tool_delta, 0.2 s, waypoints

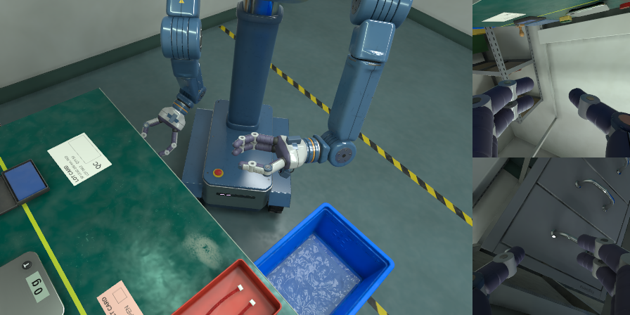R -206 856 701, -54 53 -66, 83 46 -30, 60, tips 0 -40 146, 12 38 147, -12 38 147. L 65 560 444, -98 -3 -20, 21 -20 -96, 40, tips 0 29 146, 12 -28 147, -12 -28 147. Camera 1461, 7 78 62, 100 -9 0

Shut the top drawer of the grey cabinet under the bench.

done
